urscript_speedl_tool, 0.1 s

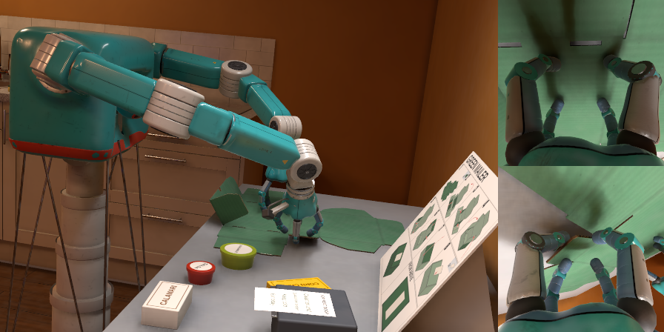R 148 404 1246, 9 86 50, 12 -50 86, 42, tips 0 -28 123, 28 0 123, 0 28 123, -28 0 123. L 115 418 1485, 0 100 -1, 81 0 59, 76, tips 0 44 123, 40 0 122, 0 -45 123, -43 0 123. Base. Camera 433, 2 21 98, 100 -9 0

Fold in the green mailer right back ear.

speedl(in_tool([-0.003, 0.101, -0.055, 0.00, 0.00, 0.00]), a=5) # right
rq_move(170) # right
set_thumb([0.000, 0.000, 0.000]) # right
set_index([0.000, 0.000, 0.000]) # right
set_middle([0.000, 0.000, 0.000]) # right
set_ring([0.000, 0.000, 0.000]) # right
speedl(in_tool([0.000, 0.000, 0.000, 0.00, 0.00, 0.00]), a=5) # left
rq_move(104) # left
set_thumb([0.000, 0.000, 0.000]) # left
set_index([0.000, 0.000, 0.000]) # left
set_middle([0.000, 0.000, 0.000]) # left
set_ring([-0.012, 0.000, 0.001]) # left
set_base([0.000, 0.000, 0.00])
